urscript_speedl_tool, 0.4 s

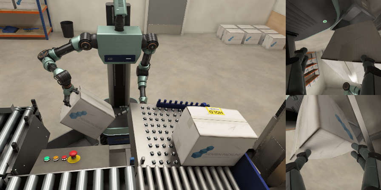R -452 945 1105, 3 98 21, -32 21 -93, 103, tips 0 -67 144, 12 54 147, -12 54 146. L -132 1186 1256, -90 41 12, -24 -27 -93, 126, tips 0 80 143, 12 -74 147, -12 -74 147. Camera 1613, 4 62 79, 100 -7 0

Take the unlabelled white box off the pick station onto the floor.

speedl(in_tool([-0.013, 0.014, 0.034, -0.04, -0.01, 0.01]), a=5) # right
rq_move(70) # right
set_thumb([0.000, 0.020, 0.003]) # right
set_index([0.000, 0.000, 0.000]) # right
set_middle([0.000, 0.000, 0.000]) # right
speedl(in_tool([0.032, -0.013, 0.046, -0.02, -0.09, 0.03]), a=5) # left
rq_move(1) # left
set_thumb([0.000, -0.009, 0.007]) # left
set_index([0.000, 0.000, 0.000]) # left
set_middle([0.000, 0.000, 0.000]) # left
